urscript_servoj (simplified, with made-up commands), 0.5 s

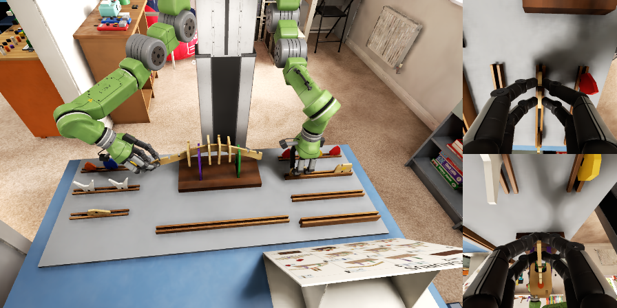R joints 34 -6 73 17 163 136 -82, 455 -290 85, 0 65 -76, -100 0 0, 0, tips 18 -5 145, 18 4 145, -18 7 146, -18 -8 146. L joints 0 -19 76 39 40 -118 40, 497 195 67, 1 0 -100, -100 0 -1, 4, tips 18 10 146, 18 -11 146, -18 -10 147, -18 10 147. Torso joints 756. Base. Camera 987 -115 698, -67 10 -74, 11 99 4
right: servoj([0.5988, -0.1066, 1.2786, 0.3048, 2.8452, 2.3713, -1.4277])
right: rq_move(255)
right: set_thumb([0.018, -0.005, 0.145])
right: set_index([0.018, 0.004, 0.145])
right: set_middle([-0.018, 0.007, 0.146])
right: set_ring([-0.018, -0.008, 0.146])
left: servoj([-0.0057, -0.3313, 1.3259, 0.6859, 0.6935, -2.0598, 0.6970])
left: rq_move(246)
left: set_thumb([0.018, 0.010, 0.146])
left: set_index([0.018, -0.011, 0.146])
left: set_middle([-0.018, -0.010, 0.147])
left: set_ring([-0.018, 0.010, 0.147])
set_torso([0.756])
set_base([0.000, 0.000, 0.0000])

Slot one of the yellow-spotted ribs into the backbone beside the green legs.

right: servoj([0.5988, -0.1081, 1.2797, 0.3060, 2.8455, 2.3709, -1.4265])
right: set_thumb([0.018, 0.019, 0.131])
right: set_index([0.018, -0.029, 0.121])
right: set_middle([-0.018, -0.030, 0.120])
right: set_ring([-0.018, 0.026, 0.122])
left: servoj([-0.0090, -0.3479, 1.3782, 0.6830, 0.7220, -2.1108, 0.7245])
left: rq_move(255)
left: set_thumb([0.019, -0.016, 0.131])
left: set_index([0.018, 0.024, 0.124])
left: set_middle([-0.018, 0.027, 0.122])
left: set_ring([-0.018, -0.026, 0.123])
set_base([0.000, 0.000, 0.0002])
